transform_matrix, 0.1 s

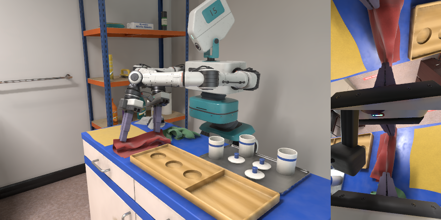R 509 78 52, 32 34 -89, -1 -93 -36, 2. L 682 78 52, 38 14 -91, 2 99 15, 2. Base. Camera 1114 934 404, -59 -77 -24, -79 61 -1
right matrix: 0.948 -0.012 0.317 0.509 -0.124 -0.934 0.336 0.078 0.292 -0.358 -0.887 0.052; gripper: 0.002
left matrix: -0.923 0.019 0.384 0.682 0.076 0.988 0.135 0.078 -0.376 0.154 -0.914 0.052; gripper: 0.002
base: 0.000 0.000 0.000

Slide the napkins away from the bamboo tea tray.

right matrix: 0.949 -0.013 0.316 0.509 -0.128 -0.929 0.347 0.070 0.289 -0.369 -0.883 0.045; gripper: 0.000
left matrix: -0.919 0.017 0.395 0.681 0.077 0.988 0.137 0.070 -0.388 0.156 -0.909 0.044; gripper: 0.005
